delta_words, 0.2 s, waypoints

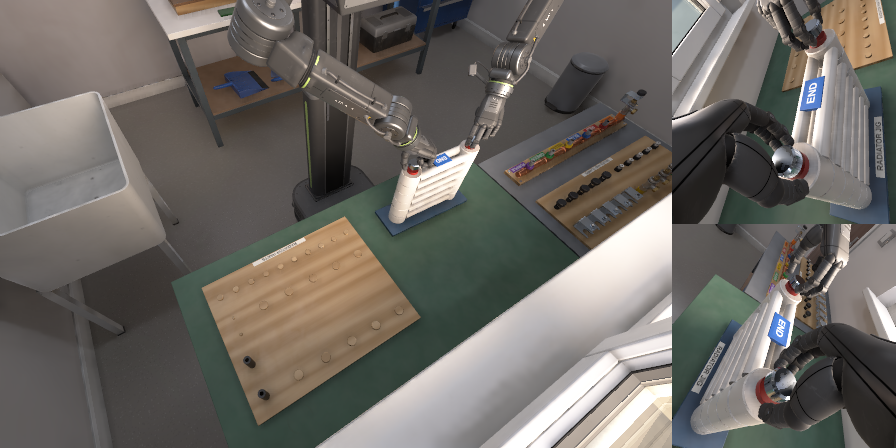R 214 610 576, 0 100 0, 96 1 27, 34, tips 13 16 105, 20 62 105, 5 63 106, -8 34 55, -18 33 50. L 387 607 679, -1 100 1, 37 0 93, 35, tips 13 -16 104, 20 -62 105, 6 -65 106, -8 -34 56, -18 -33 50. Base. Camera 1642, 2 84 54, 100 -2 0

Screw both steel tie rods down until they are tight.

R left 1 ccw 12 open 1t500500500i500501500m500501500r500500498l500499499 L right 1 down 1 ccw 12 close 1t500500500i500501500m500504499l500500500 B500500500
